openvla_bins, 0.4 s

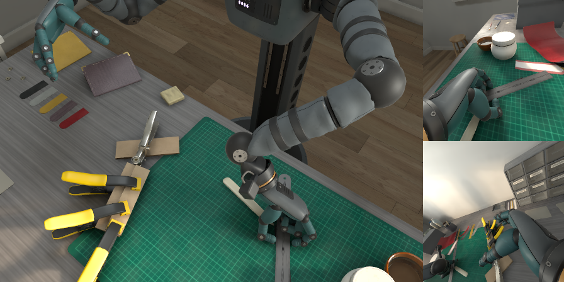R -256 -167 712, 65 76 -7, -72 58 -38, 96, tips 15 -12 123, 21 106 124, 4 106 125, -13 107 122, -28 104 102. L 144 210 748, -7 91 41, -99 -12 8, 18, tips 18 -24 107, 18 -70 108, 6 -44 65, -10 -43 57, -22 -42 51. Camera 721, 0 -61 -80

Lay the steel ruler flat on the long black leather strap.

128 128 128 128 128 128 255 128 128 128 128 128 128 128 128 128 128 128 128 128 128 128 128 128 127 128 128 128 64 128 130 127 128 128 128 128 128 133 128 129 132 129 130 134
